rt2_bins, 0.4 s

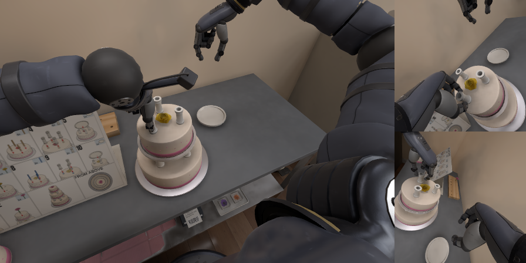R 520 -371 329, 0 0 -100, 63 77 0, 19, tips 15 23 124, 15 70 125, 6 44 74, -10 40 66, -22 39 60. L 443 -130 259, 2 0 -100, -92 39 -2, 13, tips 15 -27 124, 15 -66 125, 7 -45 63, -10 -43 56, -22 -42 51. Base. Head -35 49. Camera 114 -45 585, 54 -38 -75, -57 -82 0

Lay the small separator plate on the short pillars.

0 128 128 128 128 128 128 205 128 128 128 128 128 128 128 128 128 128 128 128 128 128 128 128 140 157 128 128 126 207 128 129 128 128 127 128 127 129 136 128 129 133 128 130 132 128 128 128 128 128
